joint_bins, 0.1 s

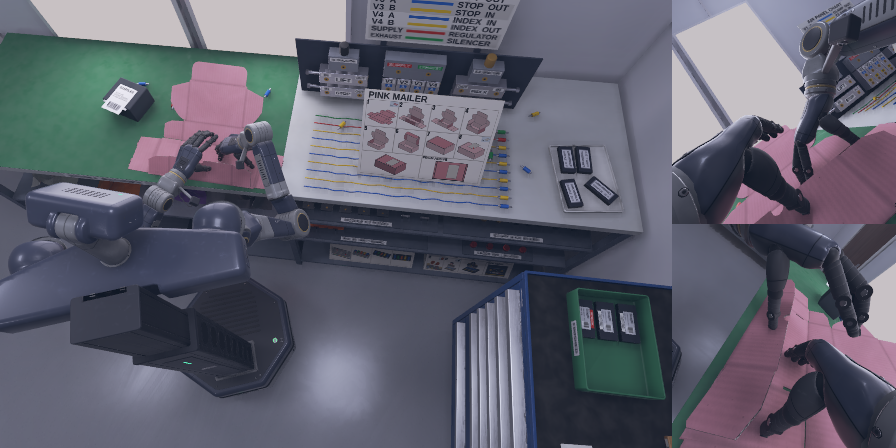R joints 58 40 -52 98 66 -93 -45, 462 -225 865, 3 2 -100, 50 86 3, 96, tips 15 -12 123, 21 106 124, 3 107 125, -13 107 122, -28 104 102. L joints -28 12 -16 103 -3 -28 7, 468 -159 940, 57 -51 -65, -48 43 -76, 96, tips 17 14 122, 21 -106 124, 4 -106 125, -13 -107 122, -28 -104 102. Torso joints 521. Base. Camera -367 -409 2140, 38 -8 -92, -22 -97 -1

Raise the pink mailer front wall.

128 128 128 129 128 128 128 255 128 128 128 128 128 128 128 128 128 128 128 128 128 128 128 127 125 128 135 125 123 130 251 127 127 128 128 128 128 128 128 128 128 128 128 128 128 128 128 128 128 128
